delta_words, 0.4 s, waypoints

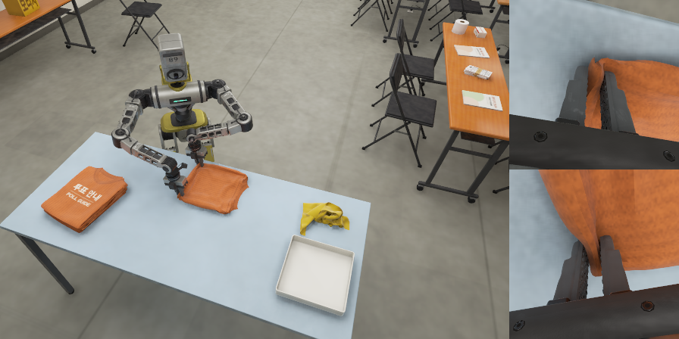R -380 1410 1170, 12 99 -5, 94 -13 -32, 14. L -300 1411 1389, 11 99 -5, 94 -12 -32, 14. Base. Camera 1430, 1 72 69, 100 -1 0

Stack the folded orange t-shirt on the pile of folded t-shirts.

R right 2 down 4 near 1 tipaway 0 close 7 L right 3 down 2 near 1 tipaway 0 close 7
